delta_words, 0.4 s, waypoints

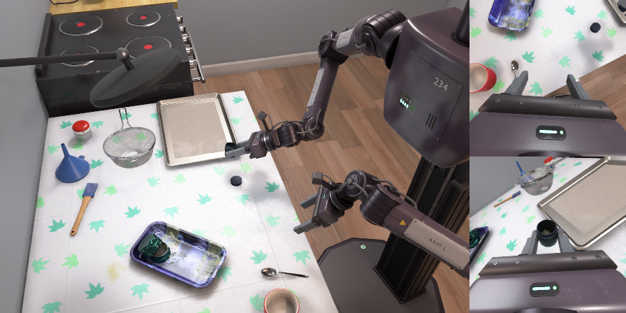R -19 978 1044, -90 43 10, 24 27 93, 38. L 177 919 718, -58 79 18, 30 1 95, 80. Camera 1053, -1 69 72, 100 1 0

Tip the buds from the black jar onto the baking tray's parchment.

R left 75 down 2 away 79 tipnear 18 cw 13 tipleft 3 close 10 L right 0
